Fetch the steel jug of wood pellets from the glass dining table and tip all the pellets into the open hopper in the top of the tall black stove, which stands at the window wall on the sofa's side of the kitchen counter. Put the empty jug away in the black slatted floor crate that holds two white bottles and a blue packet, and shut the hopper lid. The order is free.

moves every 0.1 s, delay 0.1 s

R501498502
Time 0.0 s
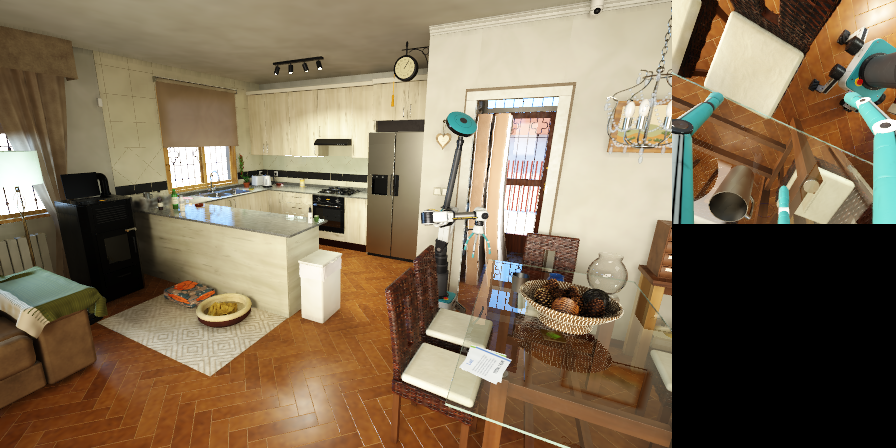C514 R749693815500600500554500584175t500404700i583548700m417548700e661628817

R501497502
R500492502e497488504
R500484502e496478505
R500475502499500499500e496467506
R500467502e496461506
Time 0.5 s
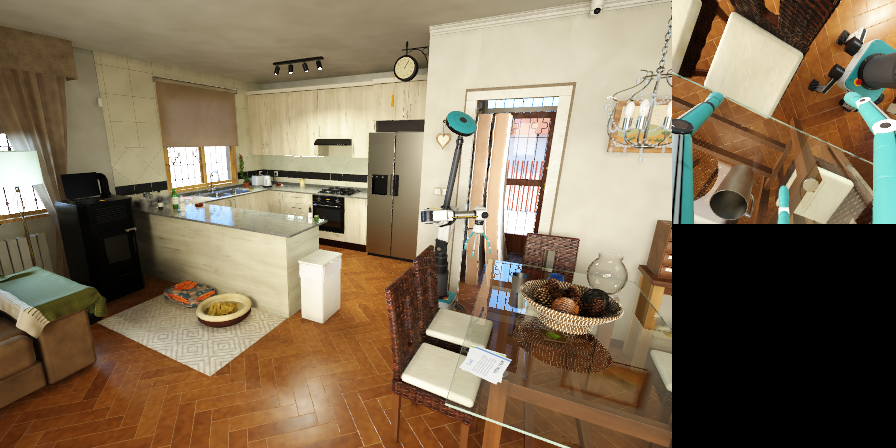C514 R749689815500600500554500584175t500404700i583548700m417548700e661623818

R500462502e497457506
R501462501e498456505
R501464501e499458505
R501467501e499461504
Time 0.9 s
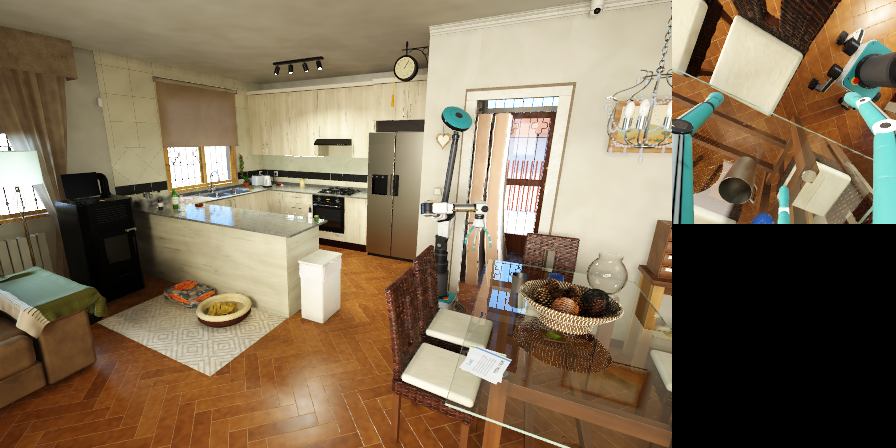C514 R749679815500600499554500584175t500404700i583548700m417548700e660613820

R501468502500500500500e499463504
R501470501e499465503
R500470501e499465503
R501469501e499463504
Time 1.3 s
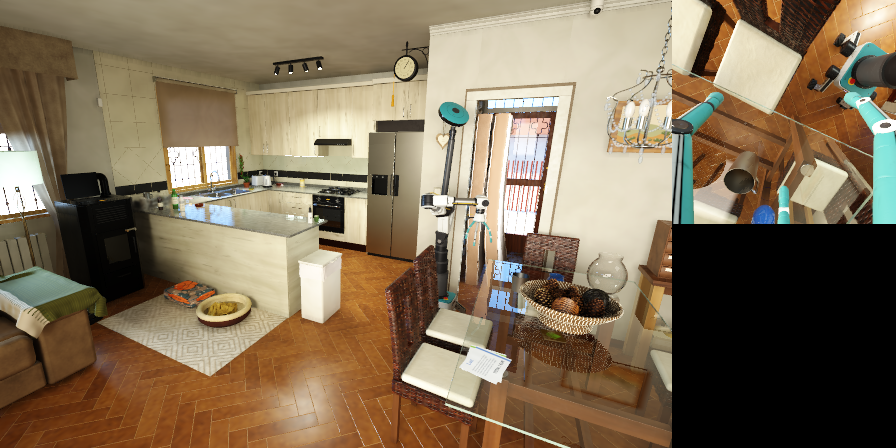C514 R749670815500600500554500584175t500404700i583548700m417548700e660600821

R501471501e499464504
R500472502e499465503
R501471502e499465503
R501469502500500500500e499463504
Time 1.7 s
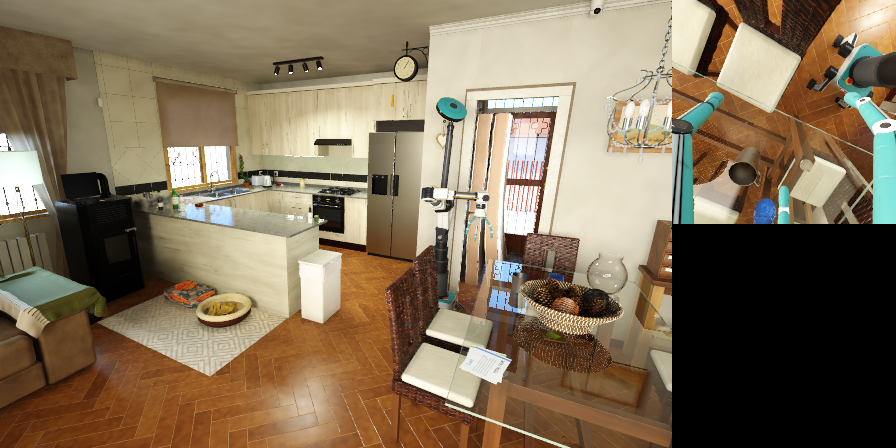C514 R749662815500600500554500584175t500404700i583548700m417548700e661587822

R500469501e500462504
R500472501e500462504
R501478501e500466503
Re500475503
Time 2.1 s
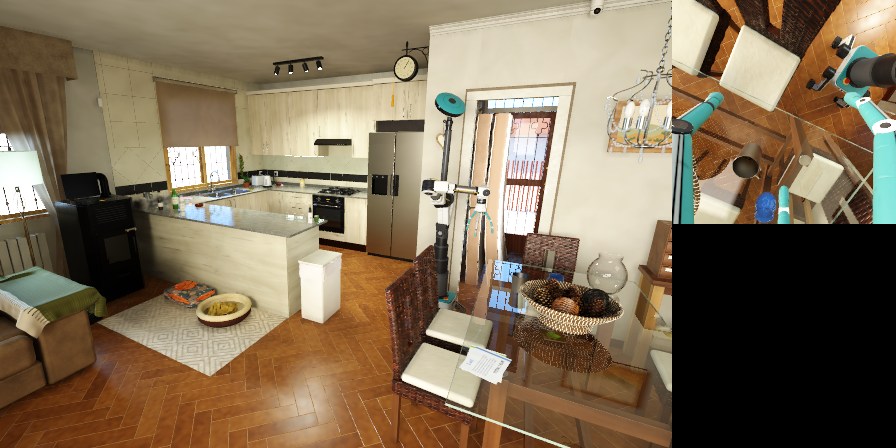C514 R749653815500600500554500584175t500404700i583548700m417548700e661575824

hold
R500496502
hold
hold
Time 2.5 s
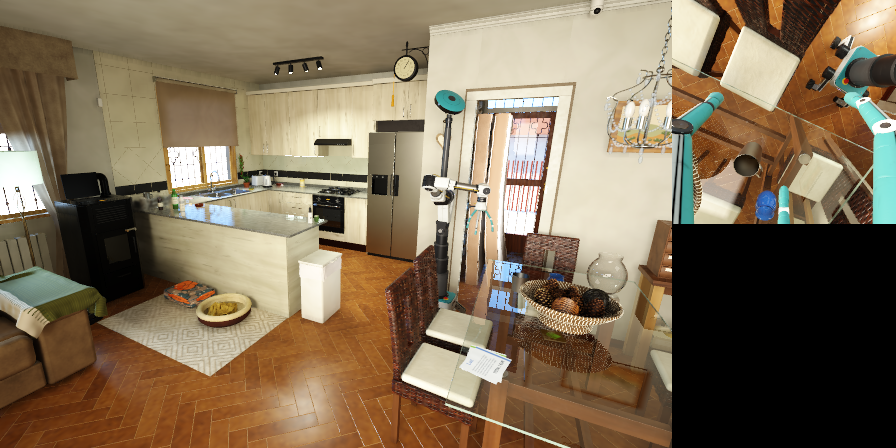C514 R749651815500600500554500584175t500404700i583548700m417548700e662568824

R500498502500500500500
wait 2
R501498501
R502499502501499499500
R505500503502497497500e497505499
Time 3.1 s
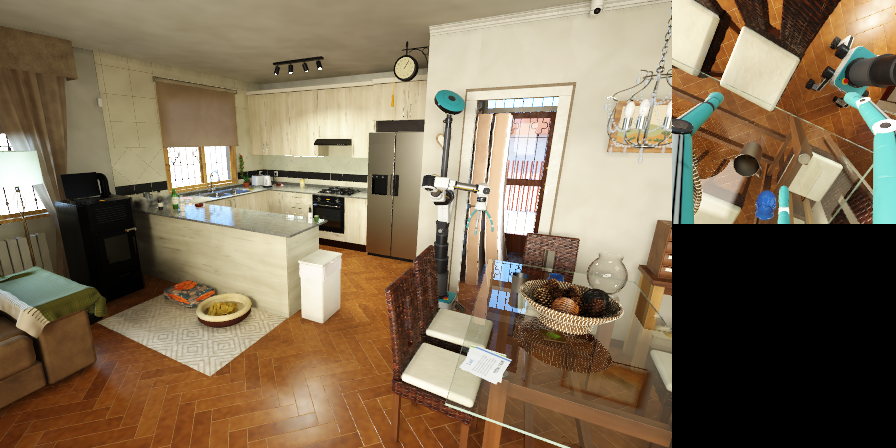C514 R749651815500600500554500584175t500404700i583548700m417548700e662568825

R509501504503495495500e495508498
R513502505504493493500e494510498
R517502507505492490500e493514497
R521503508507490488500e492517496
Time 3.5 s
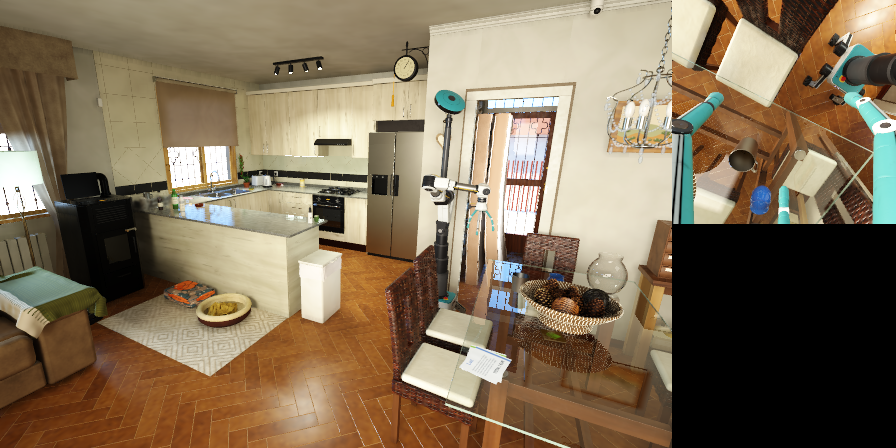C514 R751651816503600503550496586175t500404700i583548700m417548700e661568824

R526502508507488485500e492520495
R530501508507486482500e492523495
R535500508507485479500e491526494
R539498507507484476500e491530493
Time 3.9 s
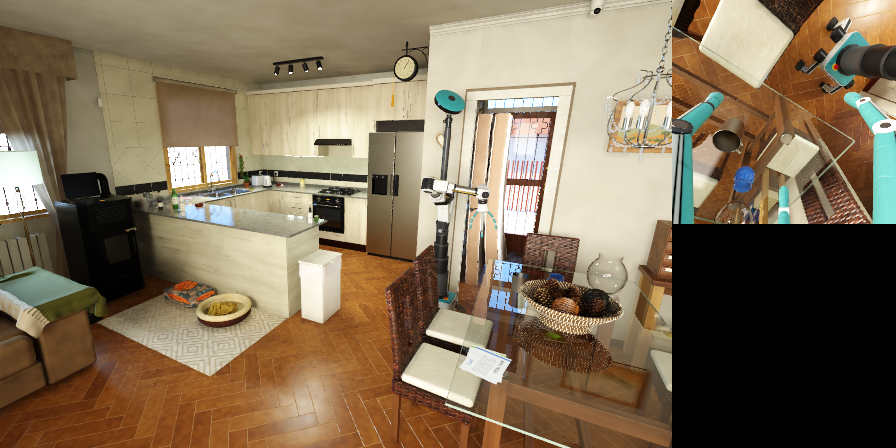C514 R759653819516598511539483591175t500404700i583548700m417548700e660573823

R543496505506484473500e491531493
R546493502504484470500e492533493
R549490499502484468500e494535492
R551487495499486466500e495537492
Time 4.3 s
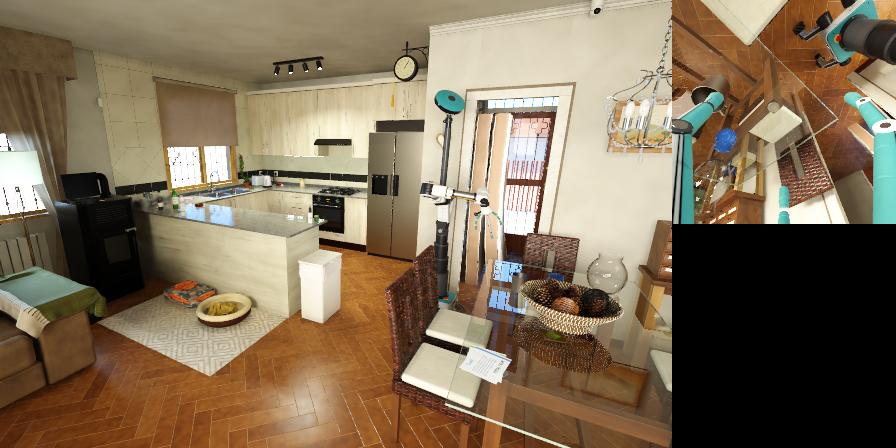C514 R773652821538590523516469594175t500404700i583548700m417548700e658581821

R552485490496488464500e497540492
R553484483494490463500e498540492
R553483477491493463500e500540492
R552484470488496463500e503540492
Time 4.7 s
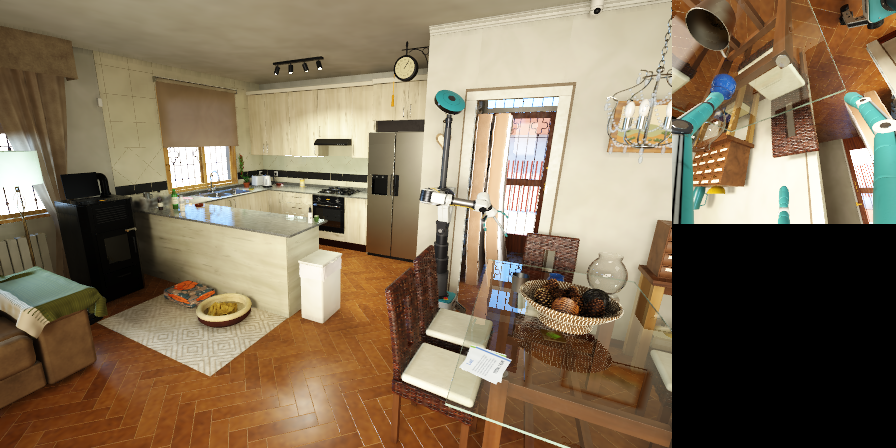C514 R790647819563572530491469595175t500404700i583548700m417548700e657592818

R550486463485500465500
R548490457482504467500
R545496453480507470500
R543503452479510475500
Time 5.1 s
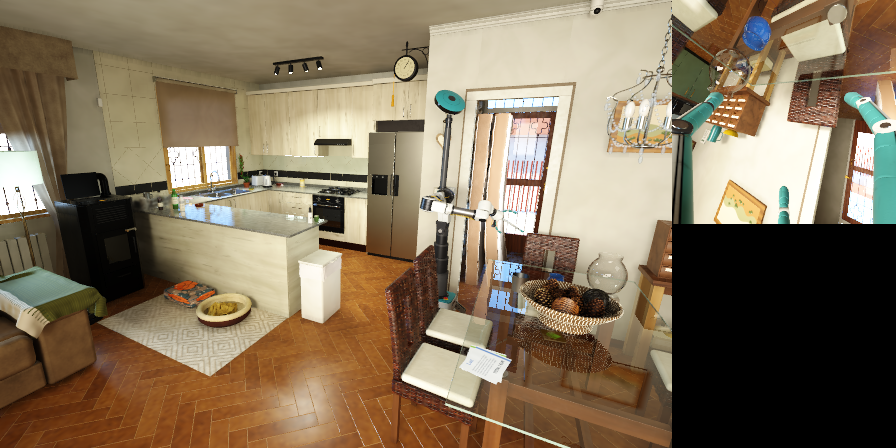C514 R807641809585547525479487597175t500404700i583548700m417548700e659605815

R540511454480512479500e519541492
R539520459482513484500e523541492
R538529468484512489500e524538493
R538539478486510494500e529541493
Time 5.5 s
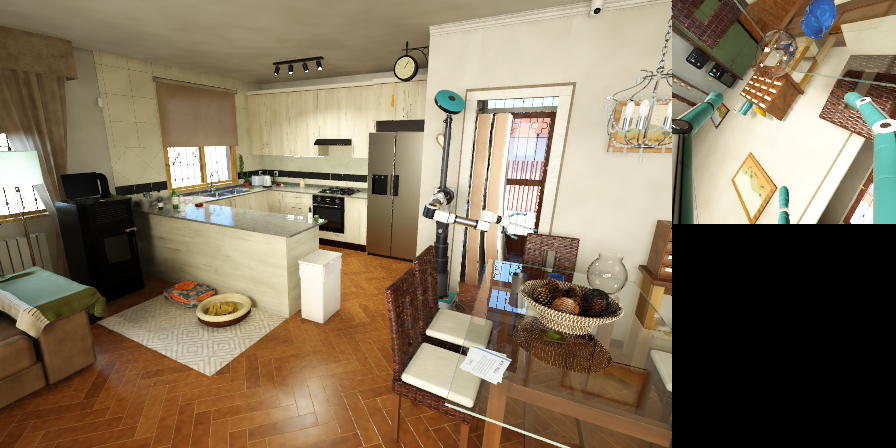C514 R821643792596526506490513599175t500404700i583548700m417548700e666620812

R538549489488508499500e532541494
R538558499490507503500e535541495
R537566506491505508500e535539497
R535572509491504512500e537536498
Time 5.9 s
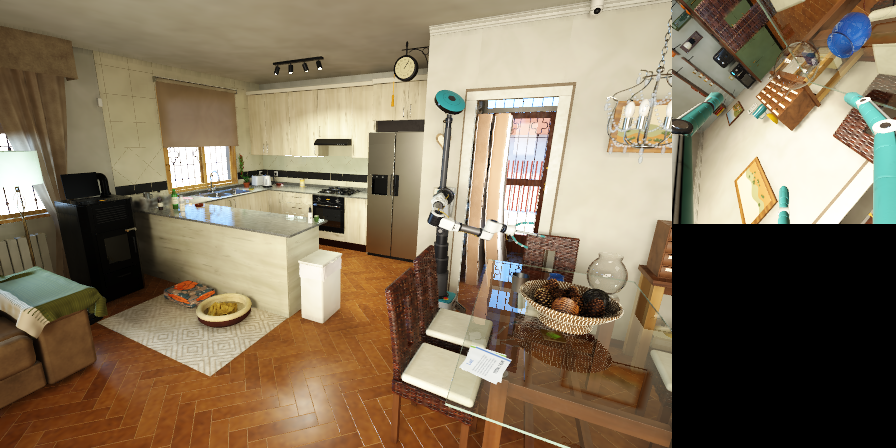C514 R831655787597523497497524597175t500404700i583548700m417548700e674629811

R532575507489503517500e540529497
R527579498487503524500e542522496
R519571483486504529500e543512494
R508563472485503534500e543503493
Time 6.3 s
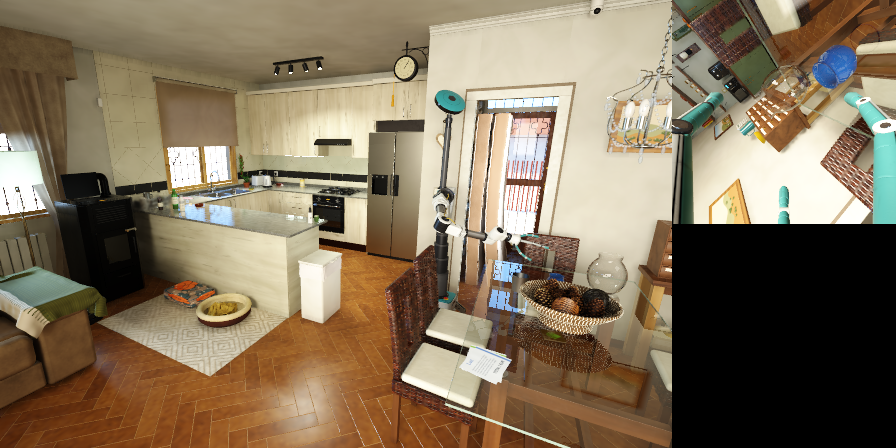C514 R841677787593535490497534594175t500404700i583548700m417548700e685639810

R498555468486501537500e544493491
R490547471487497539500e544487491
R484538479490493540500e543482491
R479528487492489540500
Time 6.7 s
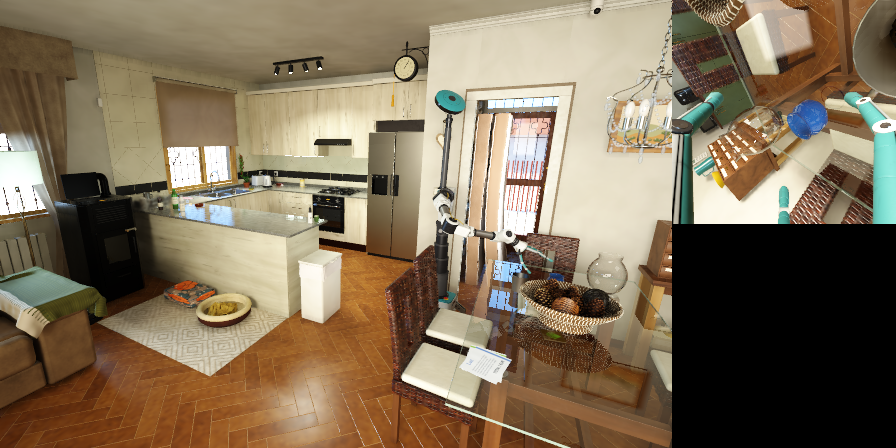C514 R842698777575563480485545588175t500404700i583548700m417548700e698639808

R474519493495485539500
R472509497496483536500
R470500499498481533500
R470493500499480530500e528477497
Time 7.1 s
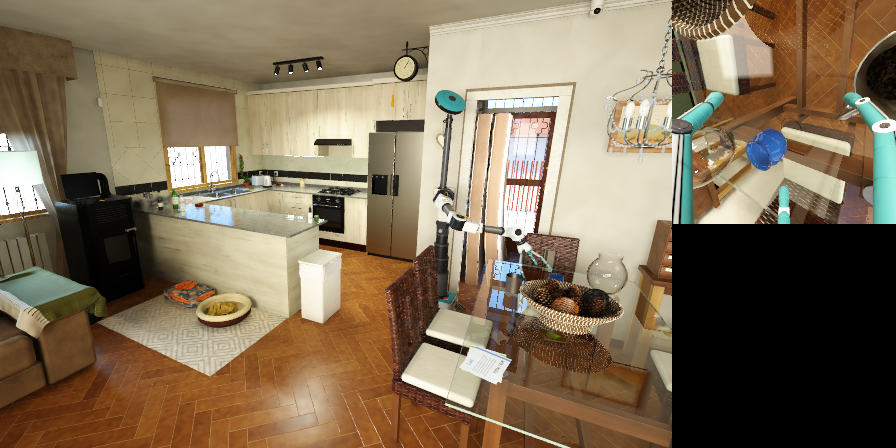C514 R833708773548586483457540581175t500404700i583548700m417548700e710633806

R471488500501481527500e528475497
R472484502502481524500e524476498
R474481503504482521500e522479499
R477480504504483518500e518483500
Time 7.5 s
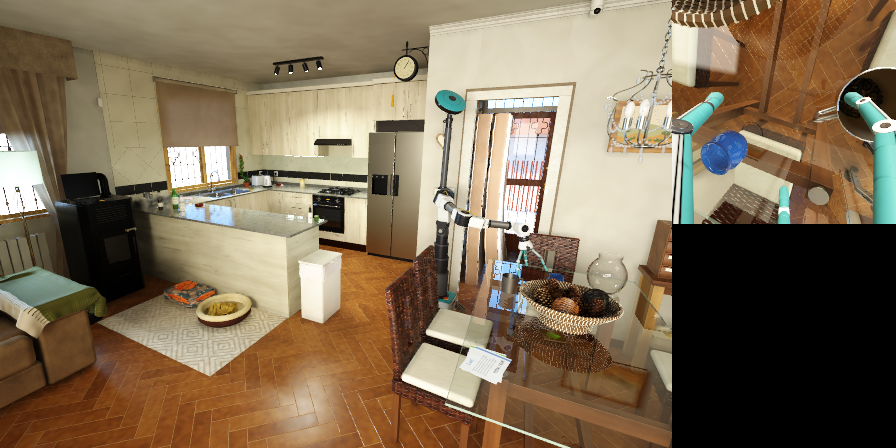C514 R823707773524597489432524569175t500404700i583548700m417548700e717626805

R479480505505485515500e516485500
R482481505504487513500e515486500
R485483505504489511500e511487501
R488486505503491508500
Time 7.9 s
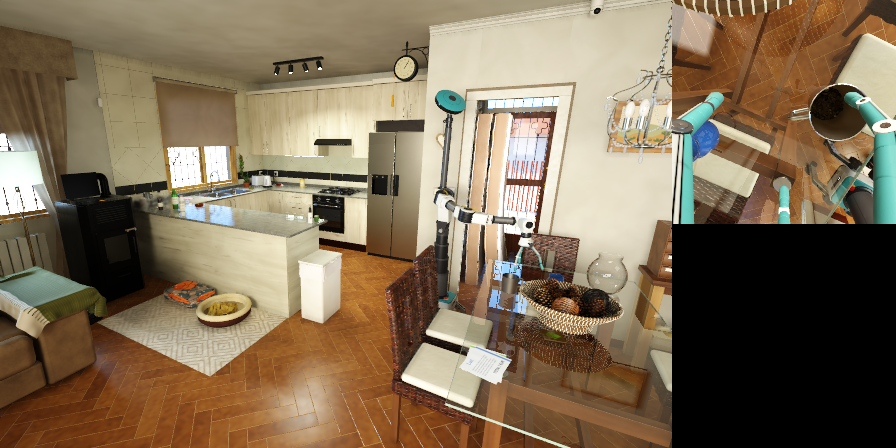C514 R815702774508600496418509557175t500404700i583548700m417548700e722621805

R492489504503494506500
R495492503
R497495502501498502500
hold
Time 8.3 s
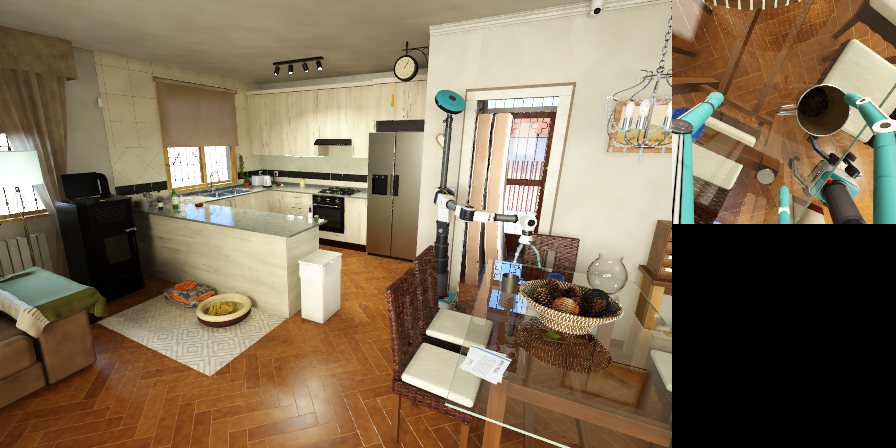C514 R812698775501600500414501551175t500404700i583548700m417548700e724618805

hold
hold
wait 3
R499497503
hold
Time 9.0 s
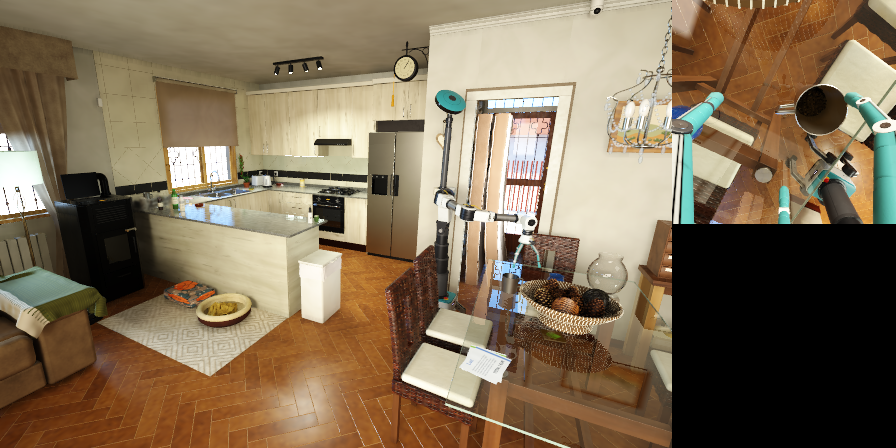C514 R811698775500600500413500550175t500404700i583548700m417548700e724618805

hold
hold
hold
R492504500t500503500i497498500m503498500
R483510499t500509500i492496500m508496500
